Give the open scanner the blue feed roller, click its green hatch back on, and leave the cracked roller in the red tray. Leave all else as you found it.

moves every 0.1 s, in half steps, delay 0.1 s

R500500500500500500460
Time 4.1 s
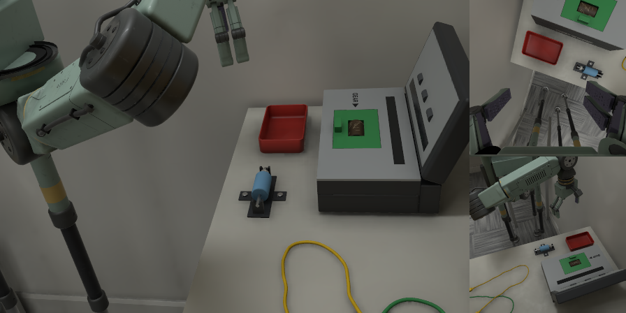C533 R485583464506600508517507402120e467553375

R509502496500492500460
R525506493498482499460
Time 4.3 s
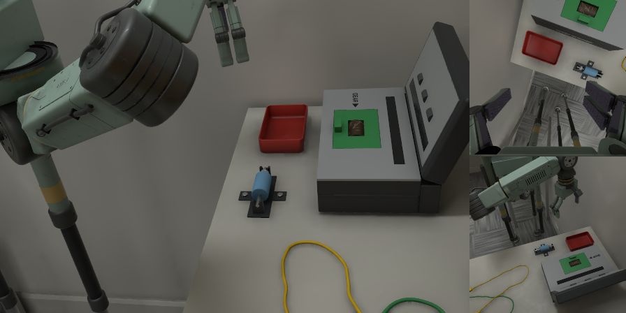C533 R485583464506600508517507402117e467553375

R543510487496470499460
R557514483494460498460
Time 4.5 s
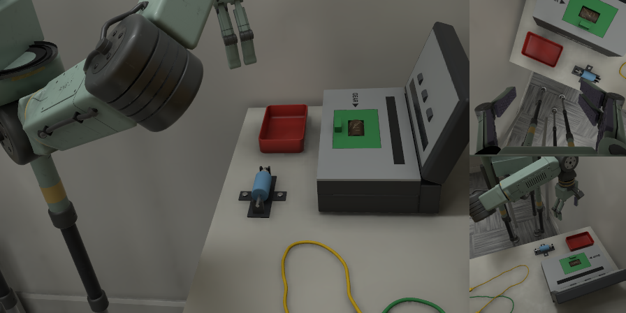C533 R488584463505600508525506403103e468554375

R569518478494454498460e518528503
R574522475494452498460e508514500
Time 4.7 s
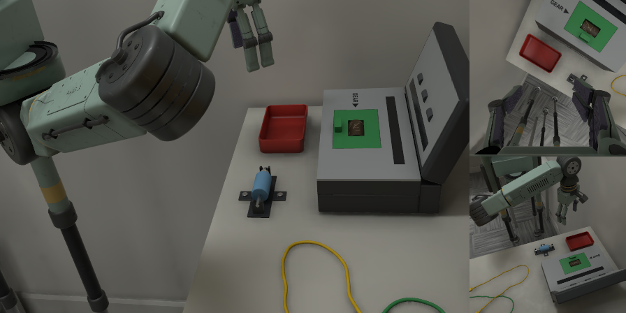C533 R494586461504600506540504408085e471558376

R576524476496452499460e502504501
R576526476496452499460e501500502
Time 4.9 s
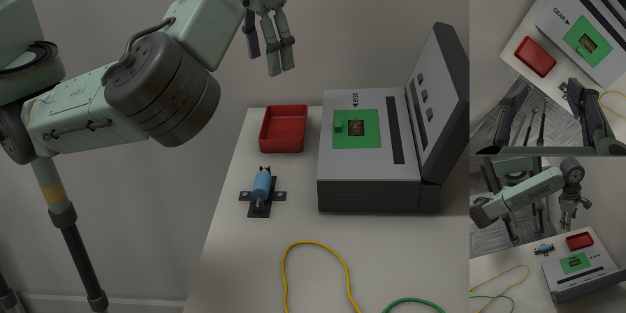C533 R502588458503600505555503417066e472560376

R574528475496454499460e507510504
R573532477496454499500e509506507
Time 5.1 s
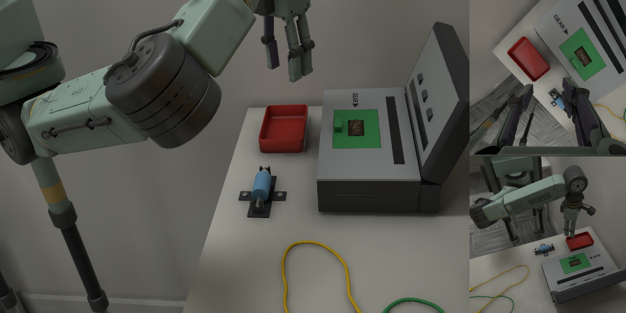C533 R510591456502600504569502427048e472560376

R571538479496452499500e510506509
R569544478496452499500
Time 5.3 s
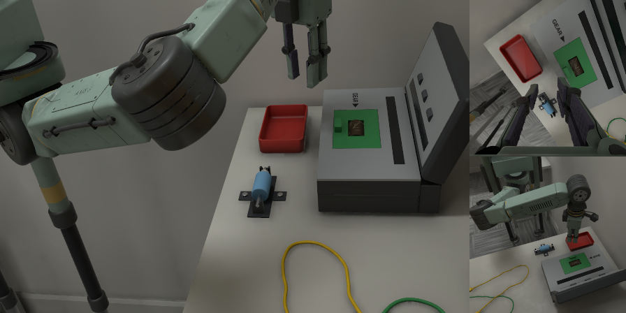C533 R517594453501600503580501440030e473561377

R557548481496452499500
R544548485496452499500e509512505
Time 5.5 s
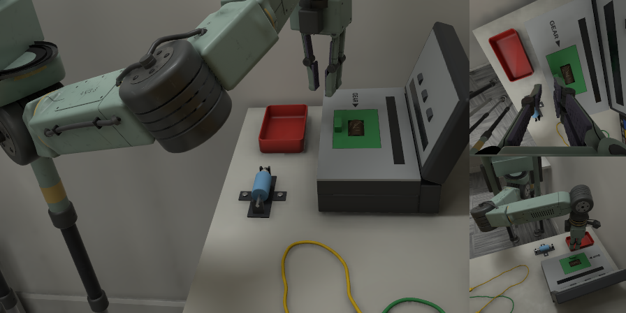C533 R524599451500600502589501454022e475563378

R526542491496456499500e501498502
R512530495498466499500
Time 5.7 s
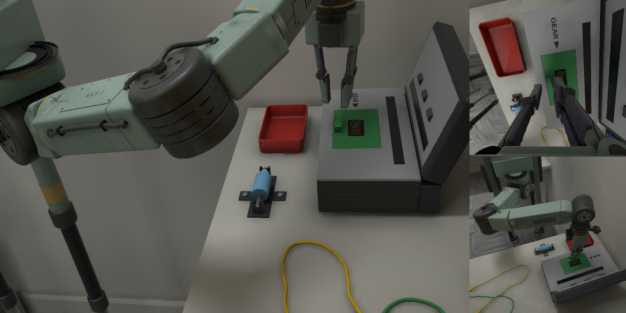C533 R528604450500600501596500470022e476565378

R504518499498478499500
hold
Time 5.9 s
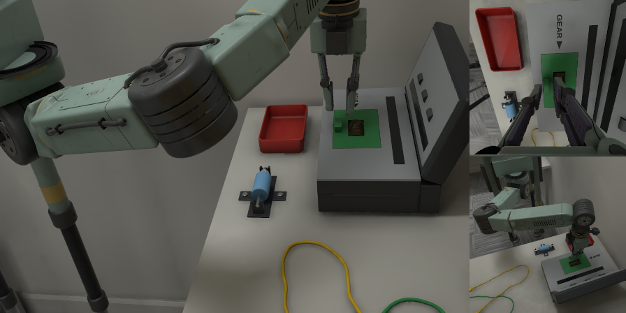C533 R529607449500600500598500481022e476565378

R499500502500498500500
hold
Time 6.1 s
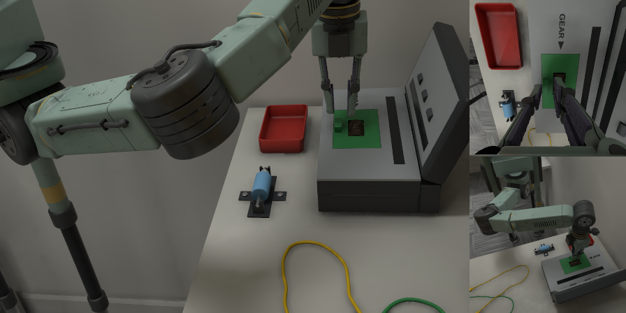C533 R529607449500600500599500483022e477566379

hold
R497500497
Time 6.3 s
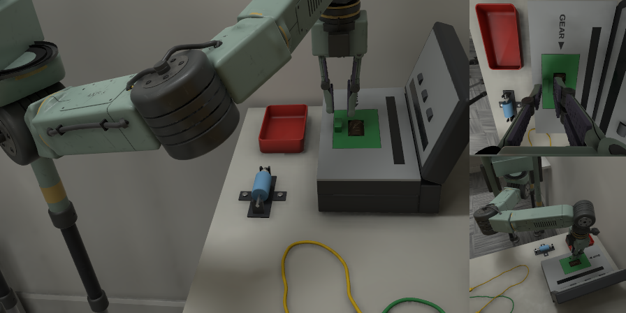C533 R529607450500600500599500483022e477566379

R491500493
R491510493
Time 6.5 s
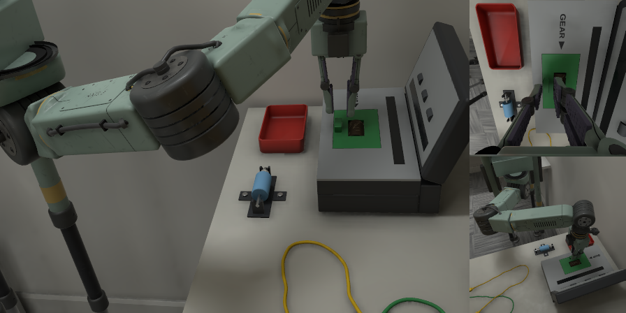C533 R529607449500600500599500483022e477566378

R497526497
R500534500
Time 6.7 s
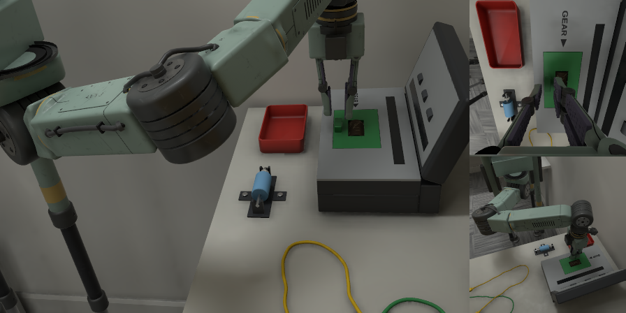C533 R528609449500600500599500483022e476566377

R500532500
R500524500
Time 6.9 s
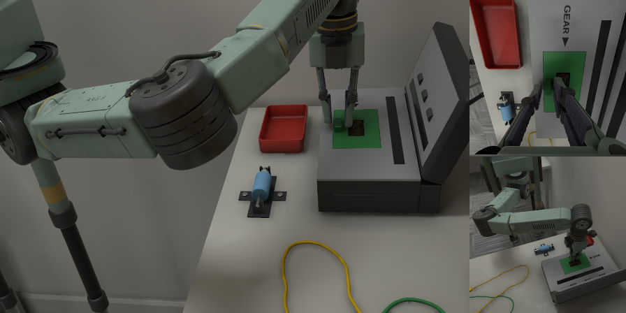C533 R528612449500600500599500483022e476568377

R500516500
R500508500
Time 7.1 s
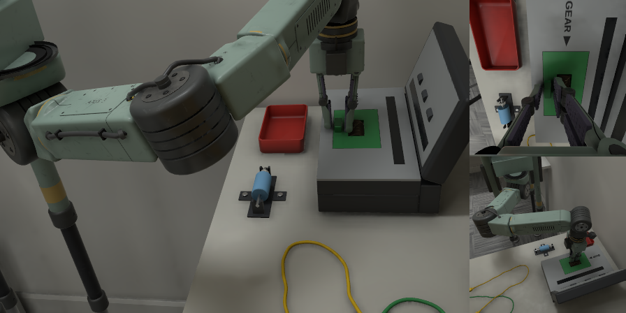C533 R528615449500600500599500483022e476569376

hold
R500504500500498500478
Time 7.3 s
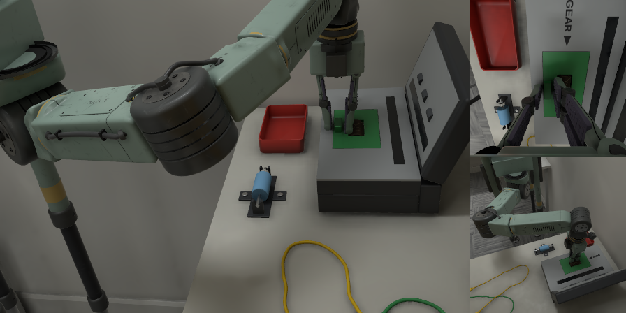C533 R528615449500600500599500483022e476570376

hold
hold
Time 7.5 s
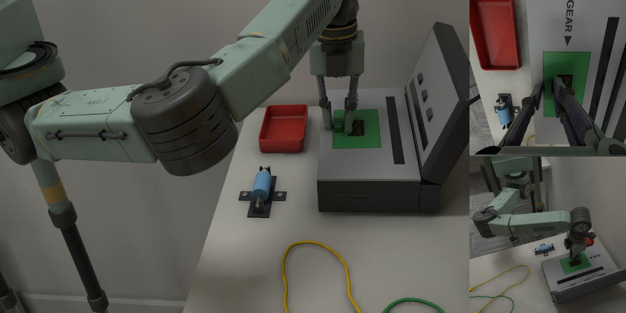C533 R528615449500600500599500484019e476570376

hold
R500502500
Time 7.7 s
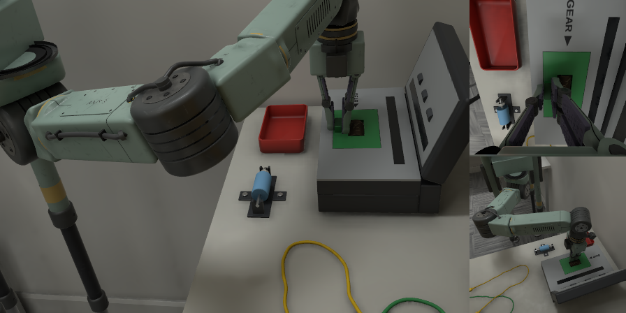C533 R528615449500600500599500484012e476570376

hold
hold
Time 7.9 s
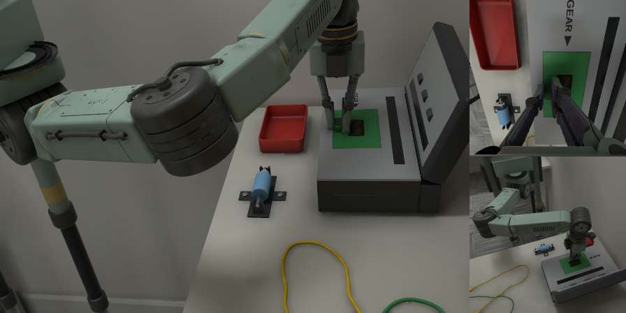C533 R528615449500600500599500484011e476570376

hold
hold
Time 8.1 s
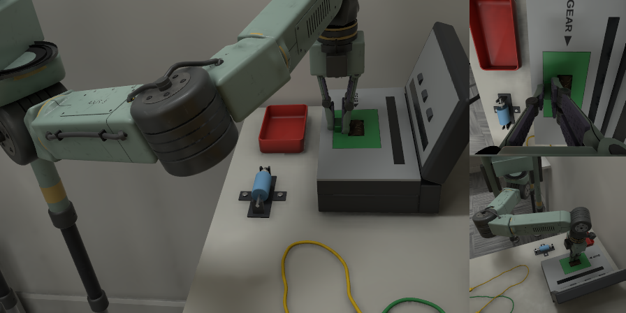C533 R528615449500600500599500484011e476570376

hold
R498502499499500496500
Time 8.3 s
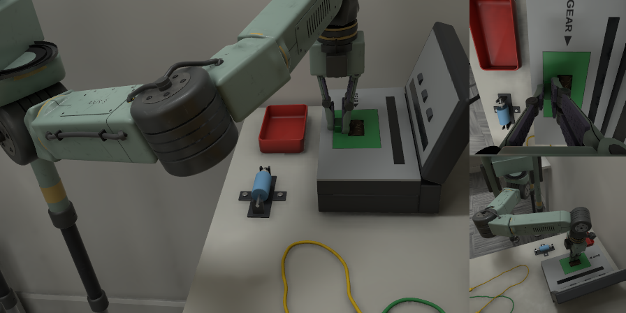C533 R528615449500600500599500484011e476570376

R498500499498500491500
hold
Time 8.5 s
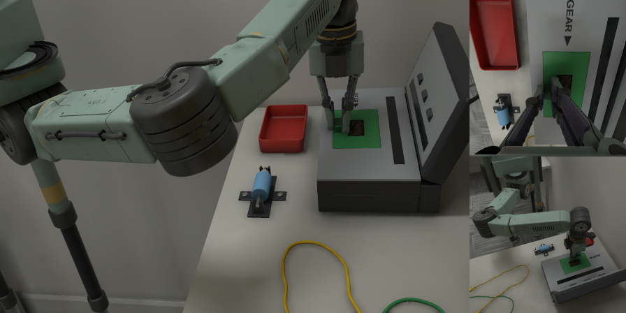C533 R528615449501600500599499484011e476570376

hold
hold
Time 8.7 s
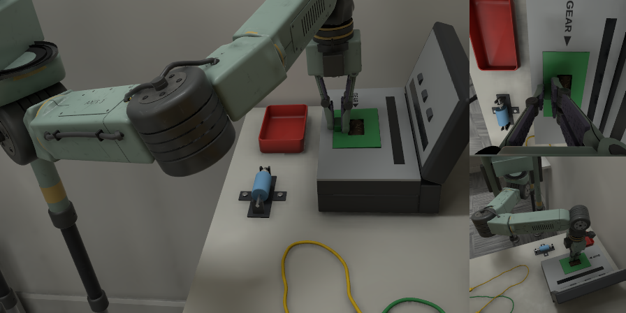C533 R528615449504600500599496484011e476569375

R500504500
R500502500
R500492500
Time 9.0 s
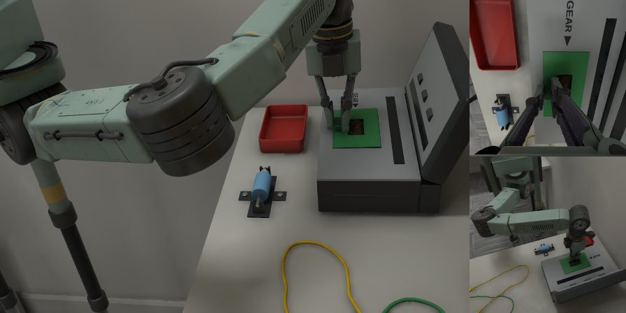C533 R528615449503600500599496484011e475569375

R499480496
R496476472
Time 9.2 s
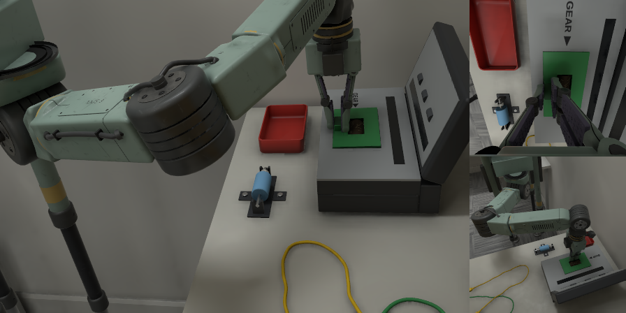C533 R528614449503600499599496484011e475569375

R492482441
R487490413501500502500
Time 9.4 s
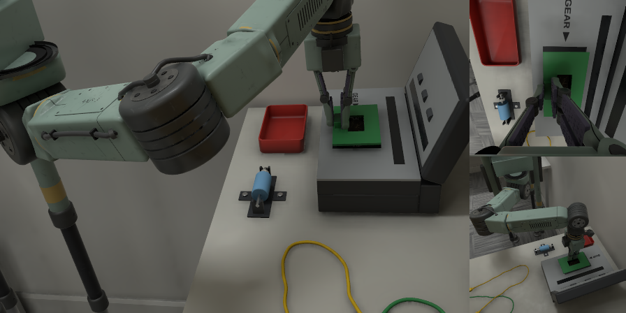C533 R527611445504600499599496484012e474568374

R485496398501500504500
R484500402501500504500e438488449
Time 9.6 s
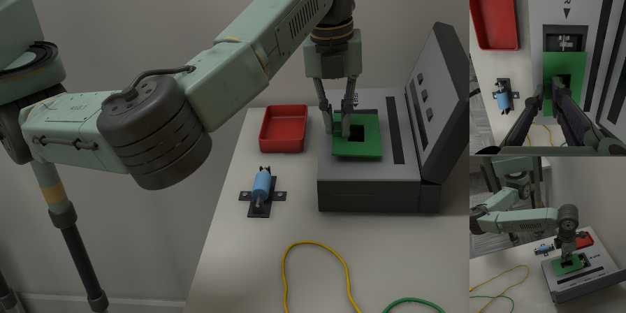C533 R526611435503600500599497484013e469568369

R487504421501500504500e446478464
R491506443499500504500
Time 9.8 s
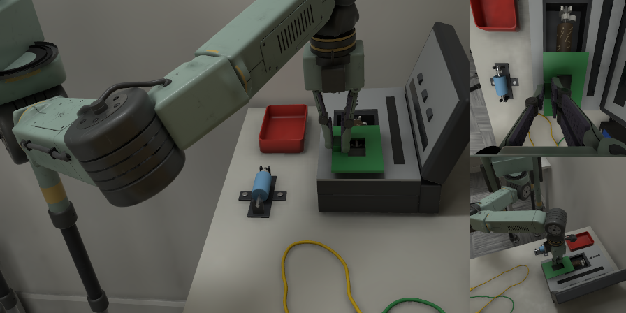C533 R524611425501600501599499484012e463568363

R494508463499500504500
R497506480
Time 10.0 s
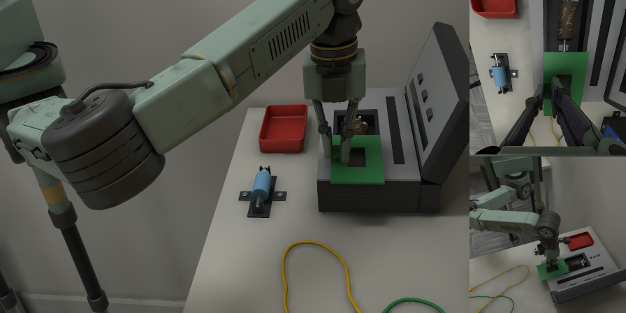C533 R523612420500600501599500484011e458567360

hold
hold
